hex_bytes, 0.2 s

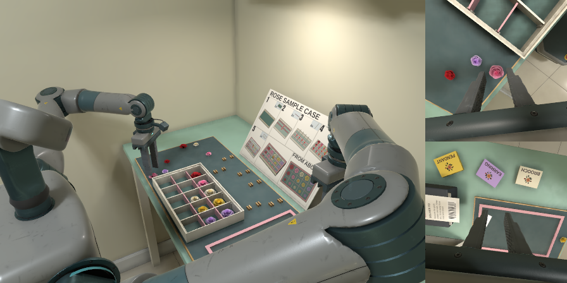R 263 554 584, 0 100 0, -89 0 -46, 34. L -262 674 1011, 0 100 0, -31 0 -95, 43. Base. Camera 727, -2 49 87, 100 5 0

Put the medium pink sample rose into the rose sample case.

800800800800800800BC88008038A0800800800AA0800800800
